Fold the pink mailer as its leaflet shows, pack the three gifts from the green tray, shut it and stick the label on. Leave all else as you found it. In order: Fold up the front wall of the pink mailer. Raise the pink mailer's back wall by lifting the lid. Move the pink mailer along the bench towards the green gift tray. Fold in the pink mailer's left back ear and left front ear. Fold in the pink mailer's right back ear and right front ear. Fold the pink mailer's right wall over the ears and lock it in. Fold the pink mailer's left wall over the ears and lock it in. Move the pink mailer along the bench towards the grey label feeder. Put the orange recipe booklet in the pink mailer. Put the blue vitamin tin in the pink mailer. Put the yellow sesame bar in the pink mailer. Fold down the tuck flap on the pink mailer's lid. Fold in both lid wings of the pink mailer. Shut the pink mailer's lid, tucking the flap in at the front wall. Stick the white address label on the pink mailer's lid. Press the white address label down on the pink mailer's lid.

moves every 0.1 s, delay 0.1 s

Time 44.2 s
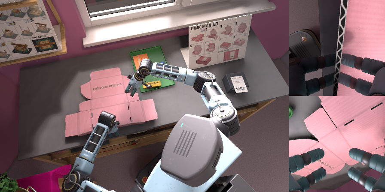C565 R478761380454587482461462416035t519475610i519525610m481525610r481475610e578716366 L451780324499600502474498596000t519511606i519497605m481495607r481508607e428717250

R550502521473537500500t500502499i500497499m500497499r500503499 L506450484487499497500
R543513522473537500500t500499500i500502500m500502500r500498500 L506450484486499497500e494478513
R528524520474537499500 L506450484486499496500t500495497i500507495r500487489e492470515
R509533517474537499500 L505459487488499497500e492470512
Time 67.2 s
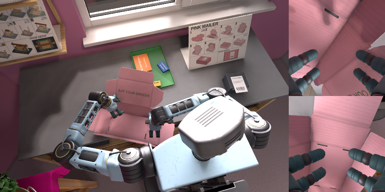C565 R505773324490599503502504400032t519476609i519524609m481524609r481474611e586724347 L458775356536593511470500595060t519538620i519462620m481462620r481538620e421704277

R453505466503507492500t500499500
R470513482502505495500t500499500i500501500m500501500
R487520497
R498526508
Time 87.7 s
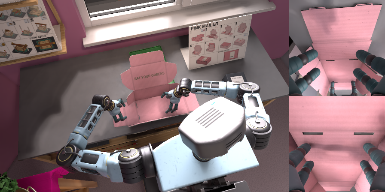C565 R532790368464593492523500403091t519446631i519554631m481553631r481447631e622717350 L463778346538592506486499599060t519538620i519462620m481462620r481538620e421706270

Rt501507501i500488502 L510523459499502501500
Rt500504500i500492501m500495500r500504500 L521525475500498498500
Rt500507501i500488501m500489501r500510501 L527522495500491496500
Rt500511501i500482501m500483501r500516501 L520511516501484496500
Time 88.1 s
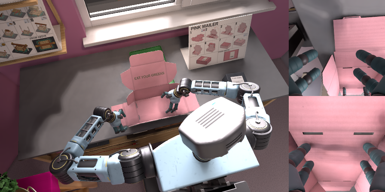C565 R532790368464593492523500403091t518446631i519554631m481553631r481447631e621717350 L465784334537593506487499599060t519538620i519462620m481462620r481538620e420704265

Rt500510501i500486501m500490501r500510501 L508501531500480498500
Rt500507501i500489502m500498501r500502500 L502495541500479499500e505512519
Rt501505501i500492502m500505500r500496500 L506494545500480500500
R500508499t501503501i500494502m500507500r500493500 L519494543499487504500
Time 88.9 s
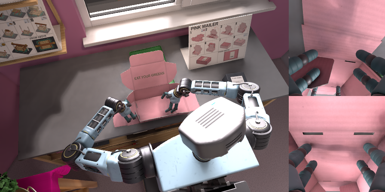C565 R532790368464593492522500402090t518448631i519554630m481547632r481453632e622717350 L476784354533593515458500591060t519538620i519462620m481462620r481538620e426714279

Ri500497501r500498500 L493461502
Rt500500501m500502500r500498500 L494471501
hold
L499495500
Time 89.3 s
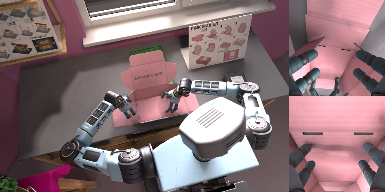C565 R532790368464593492522500403090t518448631i519554630m481550632r481450632e621717350 L475772355531594515459499591060t519538620i519462620m481462620r481538620e424711280

Rm500501500
hold
Rt501500500
L493508501500503499500t500492494i500508494m500507494r500493494
L480521501500508499500
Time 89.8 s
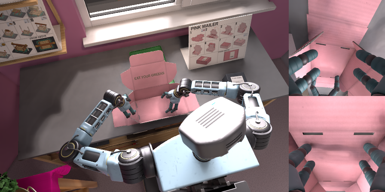C565 R532790368464593492522500402090t518448631i519554630m481551632r481449632e622717350 L475771355531594514459500591060t519538620i519462620m481462620r481537620e424710280

R500501498 L468534502500512498500t500492494i500508494m500507494r500493494
R500487498e504492503 L460542501501515498500t500498499i500504499m500504499r500496499
R499473499 L463542501501514498500t500494498i500509497m500510497r500490497
R500460500t500499500i500501500m500502499r500498499 L472537500501510499500t500499499i500501499m500502499r500499499
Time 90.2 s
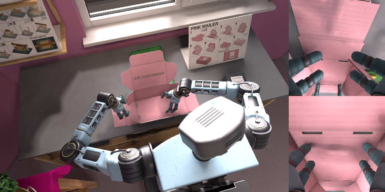C565 R532788368464593492522500402089t519447631i519552631m481551632r481449632e622716350 L465782356535593510471501596043t519529614i519471614m481470615r481530615e424712279

R507461505497506505500t500510498i500489496m500491496r500509496 L484532498501506500500
R518471517491515513500t500512494i500488493m500489494r500511494 L493529498
R529482528486524521500t500513490i500487489m500487489r500513489 L498522499
R536488536483529526500t500517483i500483483m500483483r500517483 L501513500
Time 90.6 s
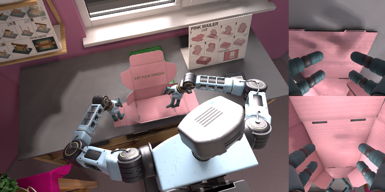C565 R534777370456589491513496401069t519457628i519543627m481543628r481457628e627712350 L459793356537593508479500598040t519528613i519472613m481472613r481528613e426715280

R539490539483531528500t500514485i500486485m500486485r500514485
R539491540482532528500t500511489i500489489m500488489r500511489
R534492543483532528500t500508494i500491493m500491493r500509493 Lt500501501
R527493547483533528500t500502499i500497498m500496498r500503498 L501505499500500499500
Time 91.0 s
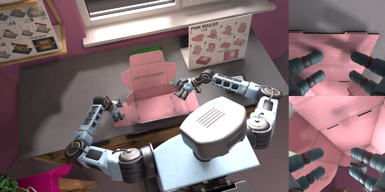C565 R545773382429570495484476404038t519474611i519527612m481527612r481473612e641712341 L459793356536593508479500598040t519528612i519472612m481472613r481529613e427716281

R519495550483533528500t500506497i500489495m500489495r500511495
R514496552482533528500t500502499i500497499m500498498r500502498
R511497552482533528500m500499499
R510497553483533528500r500498500 Li500498501
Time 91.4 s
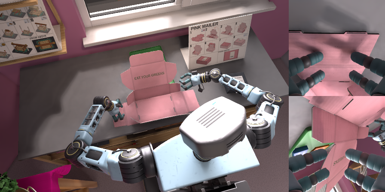C565 R551770398412546512463450421025t519479609i519520608m481520608r481480609e643717335 L459793356536593508479500598040t519528612i519472612m481472613r481529613e427716281

R501499543486527523500
R485501527491516516500i500501500 Li500498502
R468502510496504508500
R457503499499495502500 Lt500502501
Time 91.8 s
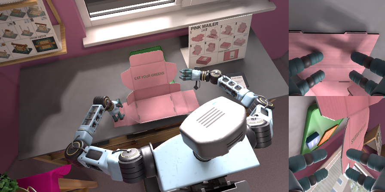C565 R550769411408527529460430440027t519478609i519521609m481522609r481478609e637726334 L459793356536593508479500598040t519528612i519472612m481472613r481529613e427716281

R451503495501489499500
R450504494501484498500
R458504496502485498500t500505500i500495500m500495500r500505500 Lt500502502
R473502497 Li500497503
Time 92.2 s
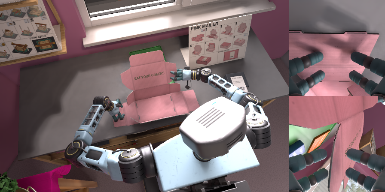C565 R535771410405527518468430436027t519478609i519522609m481522609r481478609e626728339 L459793356536593508479500598040t519528612i519472612m481472613r481529613e427716281

R488501498502495499500t500505500m500495500
Rt500505500i500495500m500495500r500505500
R500500500502499500500t500505500i500495500m500495500r500504500
Rt500505500i500495500m500495500r500504500 Lt500503502
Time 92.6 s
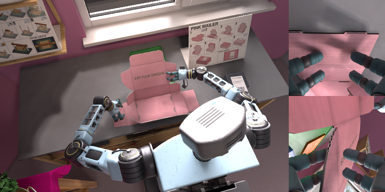C565 R530771409405528512472432432015t519485609i519516609m481516609r481484609e620728342 L459793356536593508479500598040t519528613i519472612m481472613r481529613e427716281

Rt500505500i500495500m500495500r500504500
R499499499501499500500t500505500i500495500m500495500r500504500 Li500497503
R500497496505499501500t500505500i500495500m500495500r500504500
R501494491511497502500t500499500i500495500m500495500r500504500
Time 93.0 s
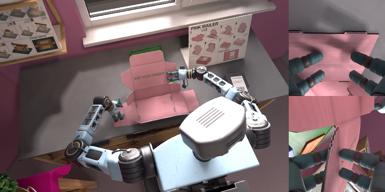C565 R530771409404527512473434430002t519492609i519510609m481510609r481489609e620728342 L459793356536593508479500598040t519528613i519472613m481472613r481529613e427716281

R503491487517496503500i500495500m500495500r500504500
R503489485520495504500i500501500m500499500r500502501 Li500496503
R504489483521495504500t500507496i500493494m500494494r500507495 Lt500504502
R503490483522495504500t500512492i500486487m500487488r500514488
